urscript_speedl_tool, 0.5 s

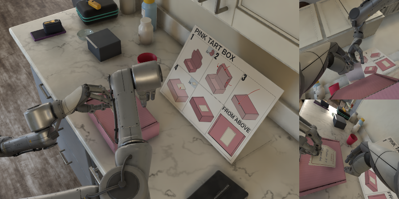R -14 830 821, -1 100 0, 6 0 100, 12, tips 16 36 134, 25 65 136, 7 65 135, -11 65 131. L -131 829 806, 89 41 21, -37 91 -21, 0, tips 17 -43 134, 25 -55 135, 6 -59 135, -11 -56 131. Base. Camera 976, 0 71 70, 100 0 0

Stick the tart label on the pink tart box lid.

speedl(in_tool([0.000, 0.000, 0.000, 0.00, 0.00, 0.00]), a=5) # right
rq_move(224) # right
set_thumb([0.000, 0.000, 0.000]) # right
set_index([0.000, 0.000, 0.000]) # right
set_middle([0.000, 0.000, 0.000]) # right
set_ring([0.000, 0.000, 0.000]) # right
speedl(in_tool([-0.003, 0.010, 0.006, 0.00, 0.00, 0.00]), a=5) # left
rq_move(255) # left
set_thumb([0.000, 0.000, 0.000]) # left
set_index([0.000, 0.000, 0.000]) # left
set_middle([0.000, 0.000, 0.000]) # left
set_ring([0.000, 0.000, 0.000]) # left
set_base([0.000, 0.000, 0.000])
